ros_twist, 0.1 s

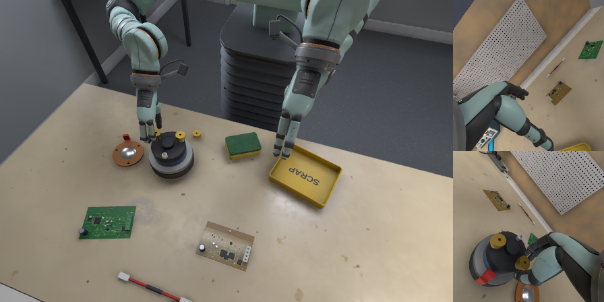R 528 -184 863, -1 1 -100, 99 17 -1, 30, tips 13 18 104, 17 61 106, 3 61 105. L 547 120 1011, 0 0 -100, -100 0 0, 81, tips 13 10 103, 18 -89 104, 3 -90 105. Base. Camera 851 103 1353, -54 -17 -82, -32 95 2

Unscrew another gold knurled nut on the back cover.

right_twist: {linear: {x: 0.005, y: -0.001, z: 0.008}, angular: {x: -0.01, y: -0.04, z: -2.08}}
right_gripper: {position: 0.030}
right_thumb: {thumb_x: 0.000, thumb_y: 0.000, thumb_z: 0.000}
right_index: {index_x: 0.000, index_y: 0.000, index_z: 0.000}
right_middle: {middle_x: 0.000, middle_y: 0.000, middle_z: 0.000}
left_twist: {linear: {x: 0.000, y: 0.000, z: 0.000}, angular: {x: 0.00, y: 0.00, z: 0.00}}
left_gripper: {position: 0.081}
left_thumb: {thumb_x: 0.000, thumb_y: 0.000, thumb_z: 0.000}
left_index: {index_x: 0.000, index_y: 0.000, index_z: 0.000}
left_middle: {middle_x: 0.000, middle_y: 0.000, middle_z: 0.000}
cmd_vel: {linear: {x: 0.000, y: 0.000}, angular: {z: 0.00}}
